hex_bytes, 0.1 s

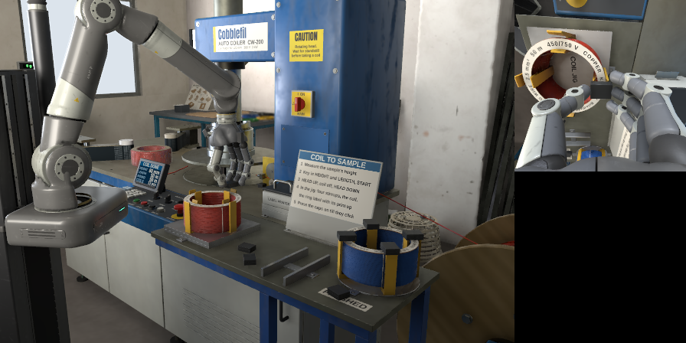R -88 349 1384, 3 100 1, 69 -3 72, 36, tips 0 -29 176, 30 24 177, 0 30 178, -30 24 177. Base. Camera 496, 0 23 97, 100 1 0

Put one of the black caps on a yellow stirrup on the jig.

800800800800800800DD8800800800800800800800800800800800800800800800
